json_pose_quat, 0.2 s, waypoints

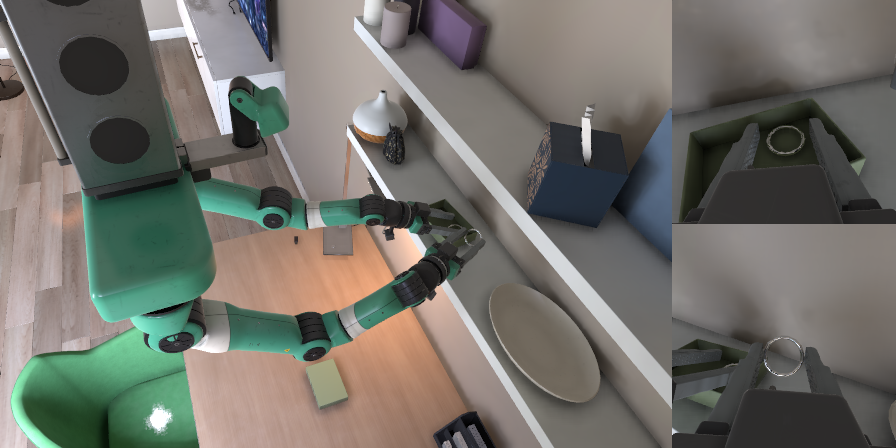R 685 -138 755, 91 40 -11, 40 -92 0, 42. L 713 -36 691, 92 -20 -35, -21 -98 1, 51. Base. Camera 57 -735 1624, 28 63 -73, 93 -38 4
{"right": {"position": [0.685, -0.138, 0.755], "rotation": [0.135, -0.729, -0.151, -0.653], "gripper": 0.042}, "left": {"position": [0.713, -0.036, 0.691], "rotation": [0.062, 0.817, -0.084, 0.567], "gripper": 0.051}, "base": [0.000, 0.000, 0.000]}

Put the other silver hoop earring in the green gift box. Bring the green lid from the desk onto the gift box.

{"right": {"gripper": 0.039}, "left": {"position": [0.713, -0.035, 0.692], "gripper": 0.058}}
